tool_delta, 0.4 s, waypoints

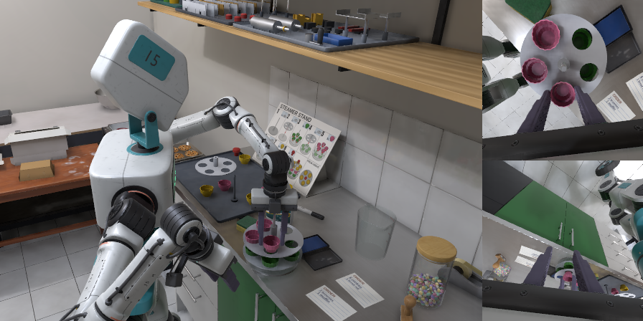R -26 666 751, 29 86 41, -81 -1 59, 44. L 104 760 1031, 0 100 0, 100 0 0, 51. Base. Camera 878, 1 43 90, 100 -2 0

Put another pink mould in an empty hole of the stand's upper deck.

R500500500 L500500519500500500514
